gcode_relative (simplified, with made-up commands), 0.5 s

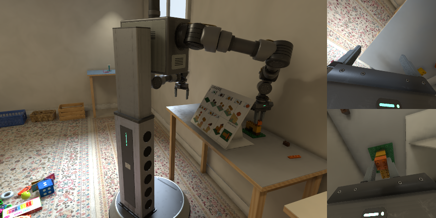R 434 -500 94, 0 0 -100, -86 50 0, 30. L 589 194 89, 0 0 -100, 0 -100 0, 110. Base. Camera -809 -823 551, 71 62 -32, 66 -75 1

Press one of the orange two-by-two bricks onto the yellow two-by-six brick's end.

T1 G91 G1 X0.3 Y0.7 Z-5.2 A0.0 B0.0 C0.0 S0.0
